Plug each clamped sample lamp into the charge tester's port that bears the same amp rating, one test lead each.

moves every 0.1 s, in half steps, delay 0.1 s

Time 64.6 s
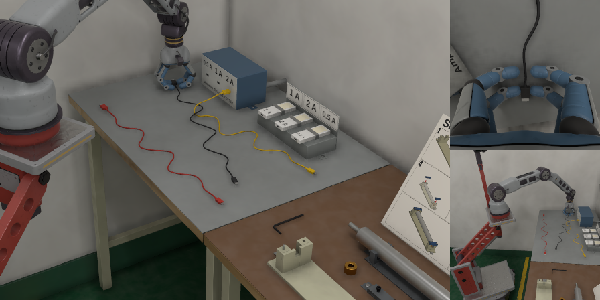C532 R468775792502600496405500469014t518485631i518516631m482515630r482485630e434654727

Rt500503500i500495500m500500501r500499500
Rt500503500i500495500m500501500r500499500
Rt500504500i500495500
Rt500504500i500495500
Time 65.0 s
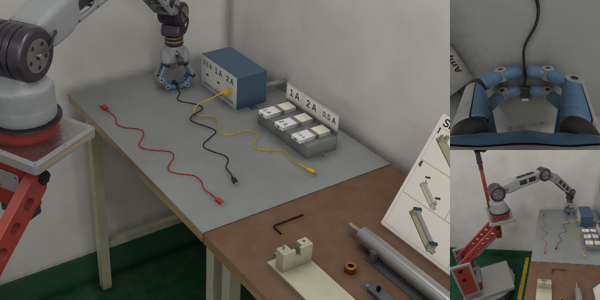C532 R468775792502600496405500469005t518489631i518510631m482514630r482485630e434654727

Rt500504500i500495500
Rt500504500i500495500
Ri500494499
Rt500505499i500494499
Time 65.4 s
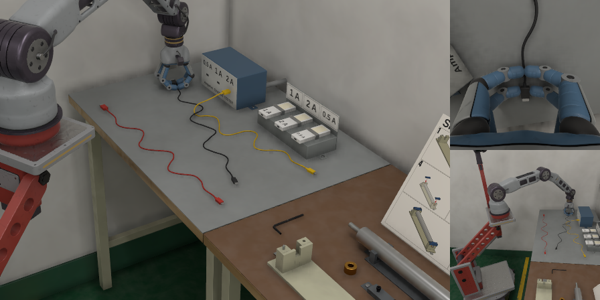C532 R468775792502600496405500469000t518492632i518507632m482515630r482485630e434654727

Rt500504496i500492495m500494497r500506497
Rt500512491i500481486m500483490r500518490
Rt500518484i500473476m500474482r500526481
R500496500t500520483i500471474m500473480r500527480
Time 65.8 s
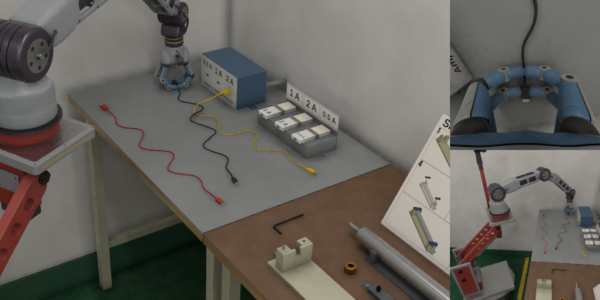C532 R468775792502600496405500469000t518493631i518506631m482513629r482486630e434655727

R500488500i500472475m500473481
R500476500t500519484
R500470500
R500468500
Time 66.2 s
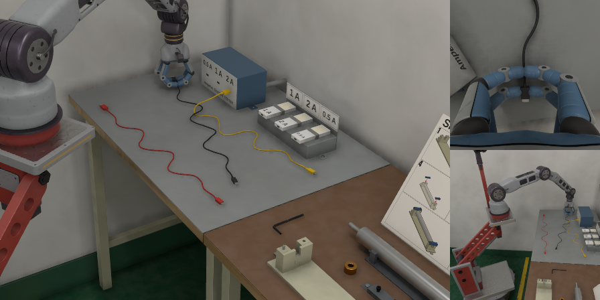C532 R468772792502600496405500469000t518493631i518505631m482513629r482486630e434652727

R500472500
R500484500
R499494502
hold
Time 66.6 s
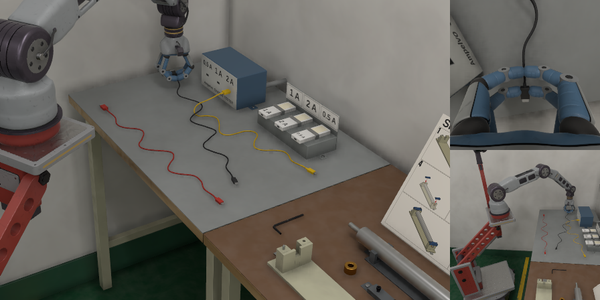C532 R468767792502600496405500469000t518493631i518505631m482513629r482486630e434648726

hold
hold
R510486487500514500500
R519474474500530500500
R527466465500546500500
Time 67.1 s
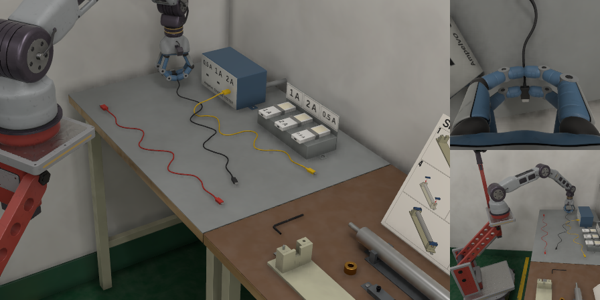C532 R468766792502600496404500473000t518493631i518505631m482513629r482486630e434647726

R530468460499558502500
R532472456499564502500
R531480458499564502500
R531486458497562501500
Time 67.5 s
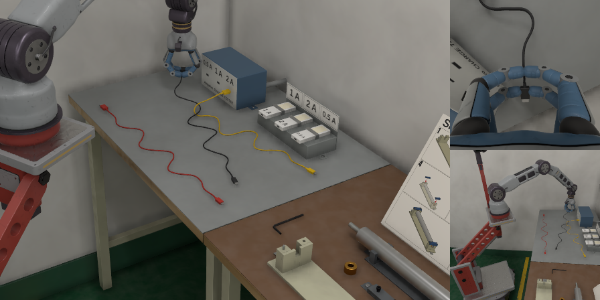C532 R474759783499600495401500514000t518493631i518505631m482513629r482486630e438638721

R532492456497562501500
R533498455499564502500
R536506454499564502500
R538520465499560502500
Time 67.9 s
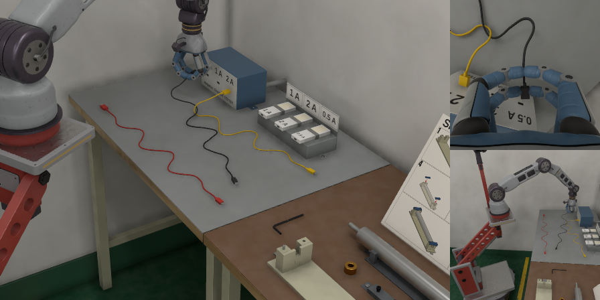C532 R481757773496600495419500558000t518493631i518505631m482513629r482486630e443633716

R537530478500552500500
R530530493498534499500
R522522506500516500500
R515512509
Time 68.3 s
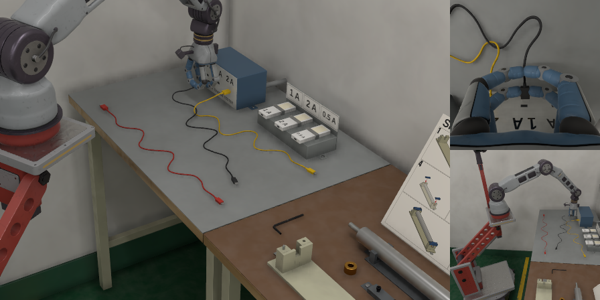C532 R489762768494600496446500584000t518493631i518505631m482513629r482486630e449637713

R512504507
hold
hold
hold
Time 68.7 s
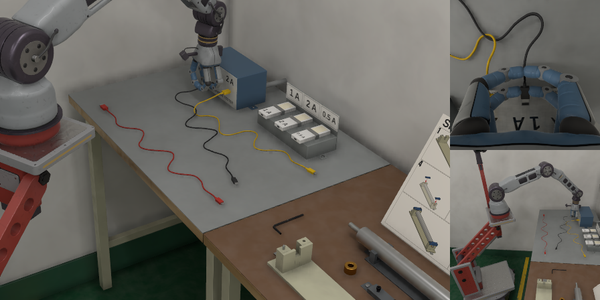C532 R491764770494600497448500585000t518493631i518505631m482513629r482486630e451641714

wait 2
R503498502
R507498504
R507500504
R507500504
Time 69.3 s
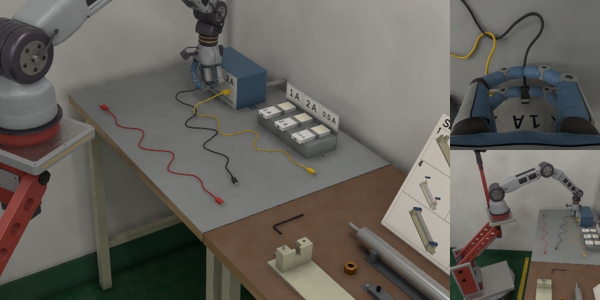C532 R492764770494600497448500585000t518493631i518505631m482513629r482486630e451641714

R509500505
R510500506
R512500507
R514498508
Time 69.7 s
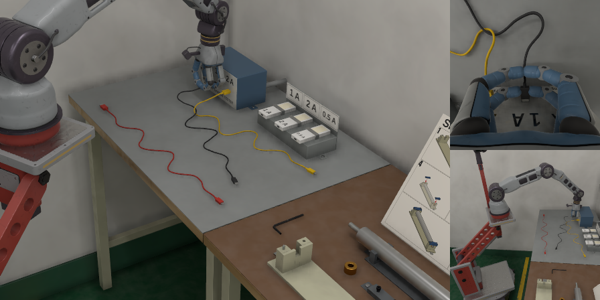C532 R493764771494600496448500585000t518493631i518505631m482513629r482486630e451643714

R514498508
R515498509
R510498506
hold
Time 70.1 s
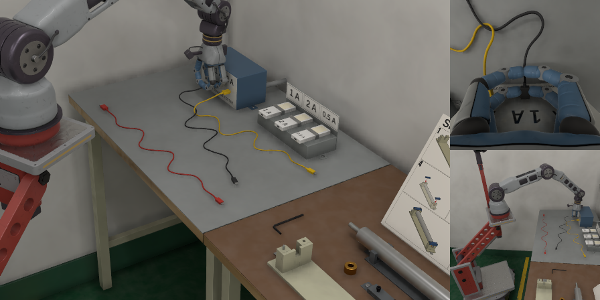C532 R494764772494600496447500585000t518493631i518505631m482513630r482486630e452645714

hold
R503498502
R500498500
R498498499
hold
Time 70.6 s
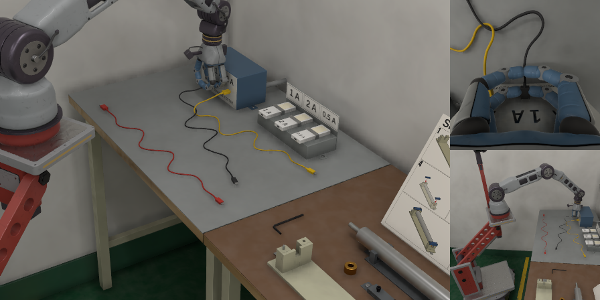C532 R494764772494600497447500585000t518493631i518505631m482513630r482486630e452644714

hold
hold
hold
R502500501t501517486i500475479m500476483r500525483
Rt501505493i500490490m500487492r500513492
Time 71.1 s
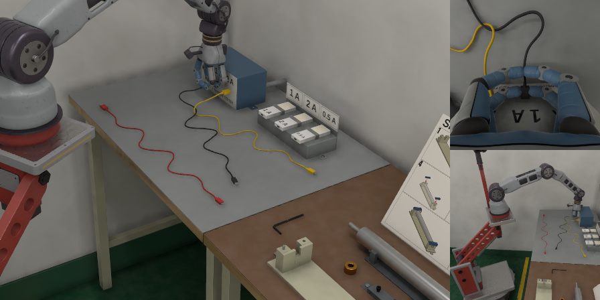C532 R494764772494600497447500585000t518493631i518505631m482513630r482486630e452644714

Rt500491499i500509498m500503499r500498499
Rt500485501i500516500m500509501r500492501
Rt500484502i500519501m500510501r500491501
Rt500491501i500513502m500509502r500492502
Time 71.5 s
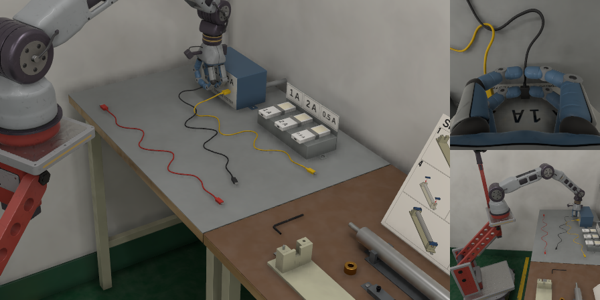C532 R495764772494600497448500585008t518486630i518511629m482515629r482484629e452644714

Rt500498499i500505500m500503500r500497500
hold
R500498500i500499500m500499500r500501500
R499482497
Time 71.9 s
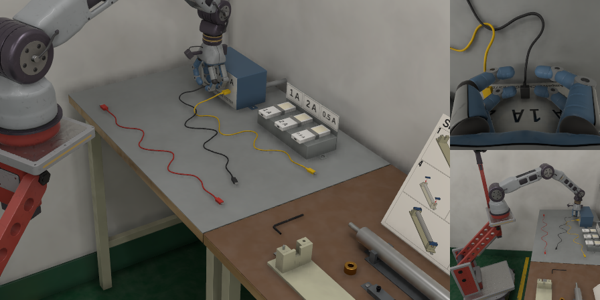C532 R495764772494600497448500585029t518478630i518523630m482523630r482478630e452644714

R499464490
R513454468
R532456445500498500500
R551470421500496500500
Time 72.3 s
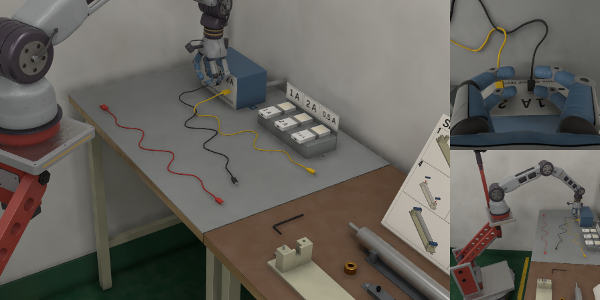C532 R497756767494600497447500585028t518478630i518522631m482522631r482478631e452638711

R562486407498494499500
R571494401499492497500
R572498399501492498500
R574500400501492498500
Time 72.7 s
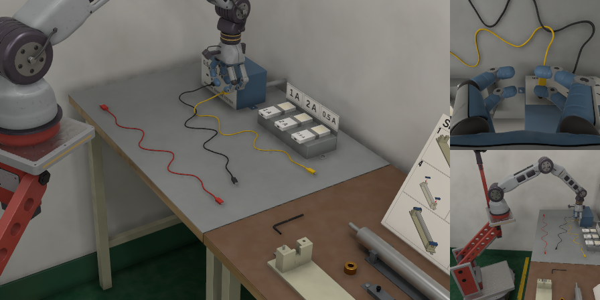C532 R510753747495600497443500582028t518478630i518522631m482522631r482478631e459629701

R573500402501490498500
R571500401499490497500
R571500401499492497500
R571500401501492498500
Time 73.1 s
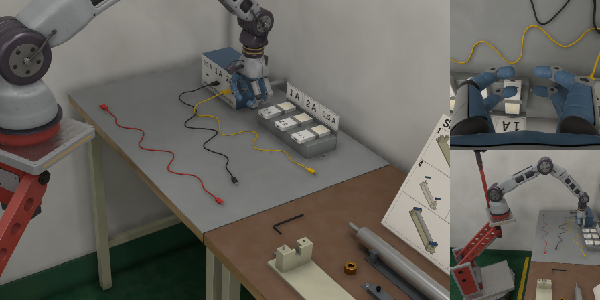C532 R526753725497600498438500578028t518478630i518522631m482522631r482478631e468627688

R571500401501490498500
R571500401499490497500
R573500402499492497500
R573504402501492498500
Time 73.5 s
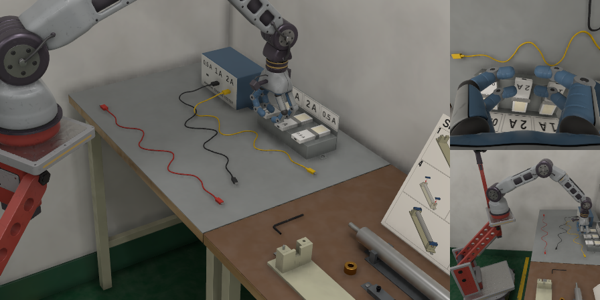C532 R542753703498600499432500574028t518478630i518522631m482522631r482478631e476628675

R570508402501492498500
R568516406501494498500
R561526413501494498500
R550530430
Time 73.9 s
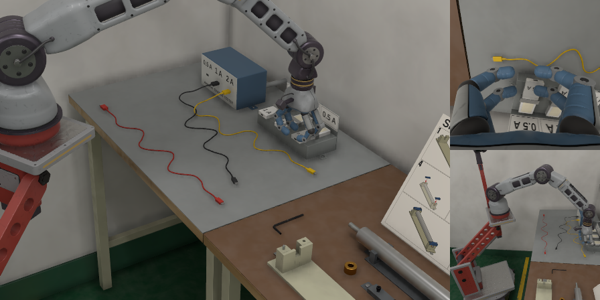C532 R557756681499600500428499570028t518478630i518522631m482522631r482478631e484634662

R537528448499498497500
R524524465499498497500
R516518477
R510510487
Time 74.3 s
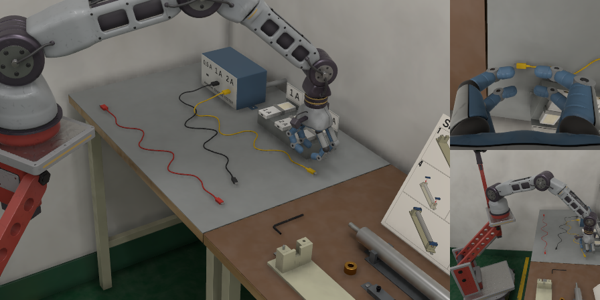C532 R564761671500600500427500568028t518478630i518522631m482522631r482478631e489642655

R507506493
R502504497
hold
hold
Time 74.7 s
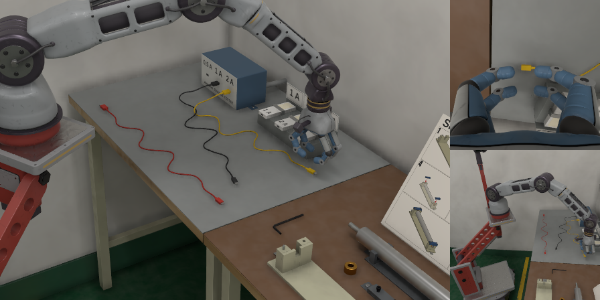C532 R565763669500600500427500568028t518478630i518522631m482522631r482478631e490644654

hold
hold
R500510500t500503500i500497500m500496500r500504500
R500520500t500504500i500495500m500495500r500505500
R498528499t500504500i500495500m500495500r500505500
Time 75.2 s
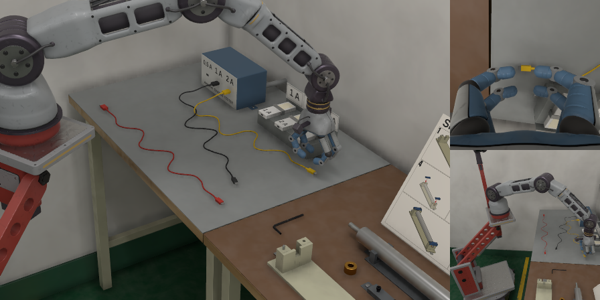C532 R565764669500600500427500568026t518479630i518521631m482521631r482480631e490645654

R497530501t500503500i500495500m500495500r500505500
R499532502t500503500i500495500m500495500r500505500
R502530501t500503500i500495500m500495500r500505500
R500526500t500503500i500495500m500495500r500505500
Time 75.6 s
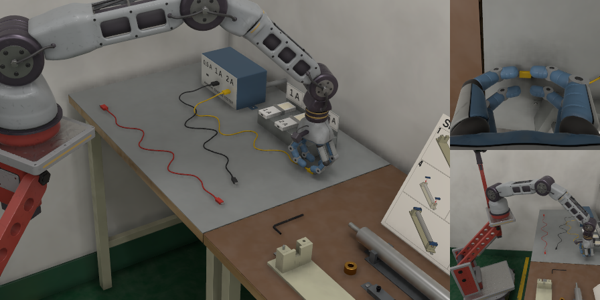C532 R565771670500600500427500568015t518483630i518515631m482515631r482486631e491649654

R498522499t500504500i500496500m500496500
R500514500t500504500
R500510500t500504500
R500506500t500501499i500497498m500497498r500503498
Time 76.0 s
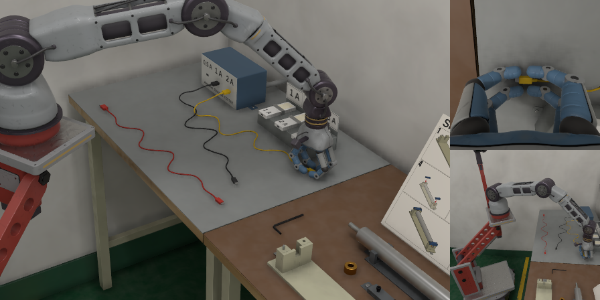C532 R565775670500600500427500568007t518488631i518511631m482510631r482490631e492653654

Rt500503498i500492496m500493496r500508496
Rt500505496i500489494m500489494r500511494
Rt500501501i500502501m500502501r500498501
Ri500505503r500496502
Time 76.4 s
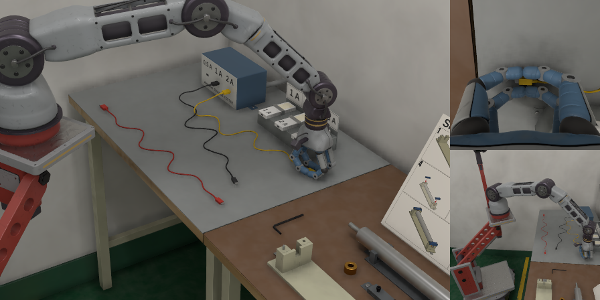C532 R565775669500600500427500568000t518491628i518504627m482506628r482494628e492654654

hold
Rm500502501
R498500499
R495498497
R486500492
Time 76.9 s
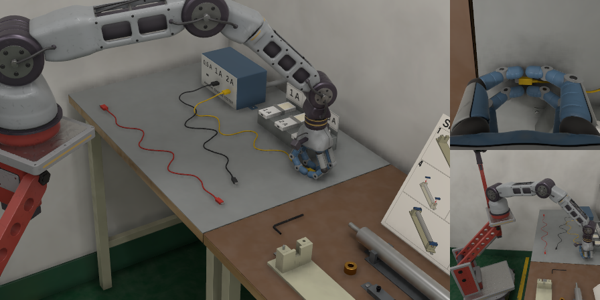C532 R565775669500600500427500568003t518490630i518509630m482510630r482490630e492654654

R476500485
R470500479
R465500476
R464500478
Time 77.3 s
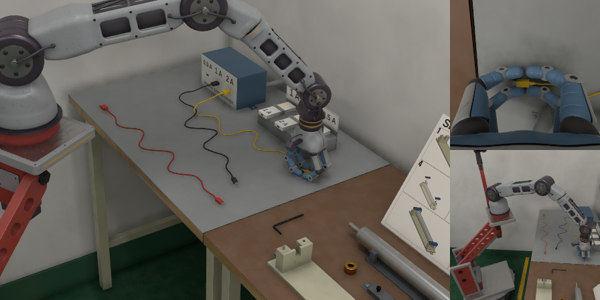C532 R560775667500600500427500568003t518490630i518509630m482510630r482490630e491649653

R464500478
R471500482
R478500486
R488500493
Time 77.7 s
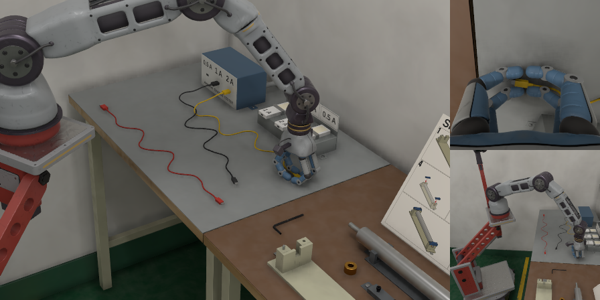C532 R553775662500600500427500568003t518490630i518509630m482510630r482490630e490642651

hold
hold
hold
R500500500
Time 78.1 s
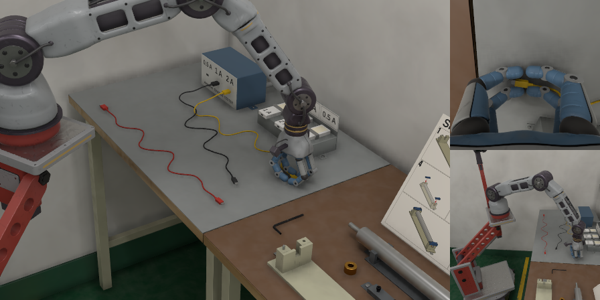C532 R551775661500600500427500568003t518490630i518509630m482510630r482490630e489641650

R500490500t500496500i500504500m500504500r500496500
R500474500t500493500i500507500m500507500r500493500
R499468502500506500500t500490500i500510500m500510500r500490500
R498472503499520502500t500491500i500510500m500509500r500491500
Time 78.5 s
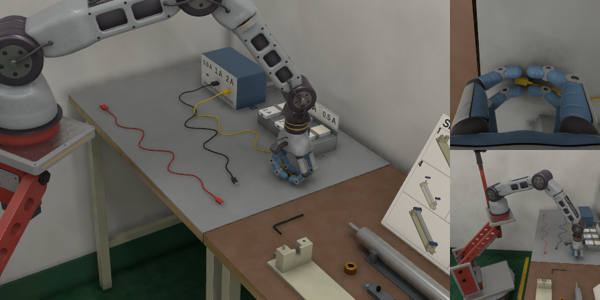C532 R551772661500600500427500568009t518487631i518512630m482512630r482488630e489639650

R498482503499540502500
R500488504499560502500
R500490504501572503500
R501492503502578501500
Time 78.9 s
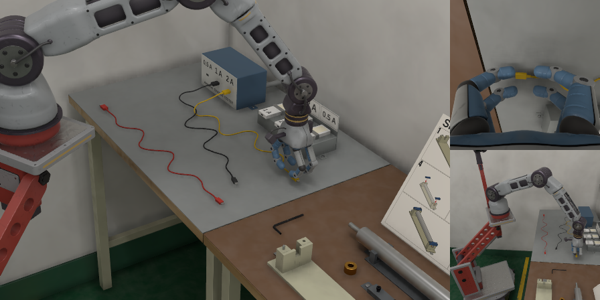C532 R551768662499600499450500586027t518478631i518521630m482521630r482479630e488636651

R499494502500578500500
R498496503499578502500
R500496504501578503500
R500496504501578503500
